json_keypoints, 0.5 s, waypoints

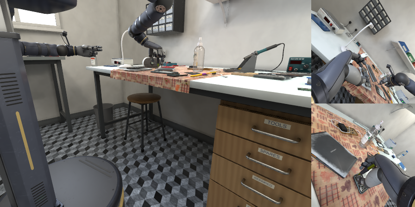R 586 -162 818, 9 -14 -99, 49 -86 16, 22, tips 15 28 124, 24 66 125, 7 65 125, -10 41 65, -22 39 59. L 470 230 905, 29 -96 0, -96 -29 0, 35, tips 15 -22 124, 24 -72 125, 6 -72 125, -10 -40 66, -22 -39 59. Base. Camera -283 -670 856, 82 49 -29, 52 -86 0
{"right": {"points": [575.5, -145.7, 936.5, 575.9, -144.1, 814.6, 596.3, -180.3, 821.5], "thumb": [14.9, 28.4, 123.9], "index": [23.5, 65.8, 125.1], "middle": [6.7, 65.2, 125.2], "ring": [-9.6, 40.7, 65.4], "little": [-21.6, 39.1, 59.4]}, "left": {"points": [435.3, 344.4, 904.5, 444.1, 221.7, 904.5, 496.6, 237.7, 904.6], "thumb": [15.4, -22.1, 124.1], "index": [23.6, -72.0, 125.2], "middle": [6.0, -71.9, 125.3], "ring": [-9.7, -39.9, 65.7], "little": [-21.6, -38.5, 59.3]}, "base": [0.0, 0.0, 0.000]}

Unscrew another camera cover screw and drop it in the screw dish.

{"right": {"points": [575.5, -146.5, 930.4, 578.3, -150.9, 809.8, 591.8, -174.7, 814.1], "thumb": [15.0, 34.7, 123.9], "index": [23.6, 57.4, 125.2], "middle": [6.7, 56.6, 125.3], "ring": [-9.6, 40.7, 65.5], "little": [-21.2, 39.2, 58.5]}, "left": {"points": [436.3, 344.0, 904.1, 445.2, 221.3, 904.0, 497.4, 237.2, 904.1], "thumb": [15.6, -22.1, 124.4], "index": [23.6, -71.5, 125.2], "middle": [6.0, -72.0, 125.3], "ring": [-9.8, -39.9, 65.7], "little": [-21.4, -39.0, 58.7]}}
